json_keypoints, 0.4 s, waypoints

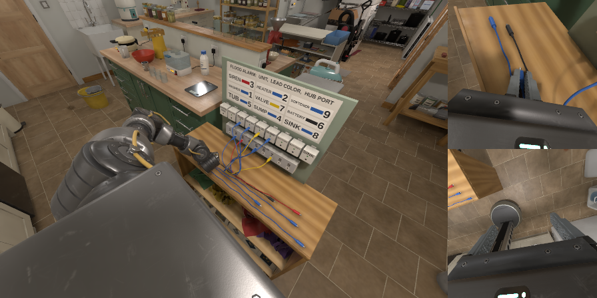R 391 -384 441, 0 0 -100, 0 -100 0, 110. L 451 588 21, 39 67 -63, 86 -50 0, 12. Base. Head 48 47. Camera 102 57 745, 46 51 -73, 74 -67 0
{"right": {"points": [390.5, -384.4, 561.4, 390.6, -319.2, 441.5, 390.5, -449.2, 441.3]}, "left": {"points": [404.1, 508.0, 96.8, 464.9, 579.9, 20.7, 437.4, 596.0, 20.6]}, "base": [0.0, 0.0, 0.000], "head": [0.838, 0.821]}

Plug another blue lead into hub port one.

{"right": {"points": [391.4, -382.6, 561.9, 391.5, -317.5, 441.9, 391.4, -447.5, 441.9]}, "left": {"points": [400.1, 507.5, 105.6, 459.3, 579.3, 28.6, 436.8, 592.9, 28.6]}, "base": [-0.1, 0.0, 0.000], "head": [0.835, 0.821]}
